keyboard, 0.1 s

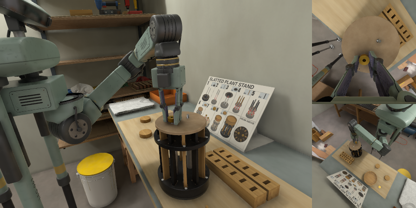R 29 204 496, 0 100 0, 91 0 -41, 25. Base. Camera 1272, -3 31 95, 100 9 0

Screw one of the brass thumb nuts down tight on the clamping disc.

> e12 x10
